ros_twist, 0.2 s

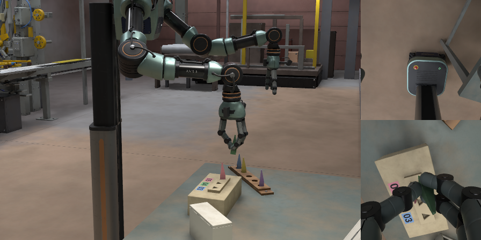R 405 -489 1000, 4 1 -100, 86 -51 3, 0, tips 0 -6 145, 12 7 146, -12 6 146. L 614 92 1104, 0 0 -100, 0 -100 0, 126, tips 0 75 145, 12 -74 147, -12 -74 147. Base. Camera 298 -1989 1395, -4 98 -20, 100 4 0

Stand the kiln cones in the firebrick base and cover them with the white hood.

right_twist: {linear: {x: -0.115, y: -0.162, z: -0.005}, angular: {x: 0.14, y: -0.21, z: 0.55}}
right_gripper: {position: 0.000}
right_thumb: {thumb_x: 0.000, thumb_y: 0.000, thumb_z: 0.000}
right_index: {index_x: 0.000, index_y: 0.000, index_z: 0.000}
right_middle: {middle_x: 0.000, middle_y: 0.000, middle_z: 0.000}
left_twist: {linear: {x: -0.002, y: 0.000, z: 0.001}, angular: {x: 0.00, y: 0.00, z: 0.00}}
left_gripper: {position: 0.126}
left_thumb: {thumb_x: 0.000, thumb_y: 0.000, thumb_z: 0.000}
left_index: {index_x: 0.000, index_y: 0.000, index_z: 0.000}
left_middle: {middle_x: 0.000, middle_y: 0.000, middle_z: 0.000}
cmd_vel: {linear: {x: 0.000, y: 0.000}, angular: {z: 0.00}}
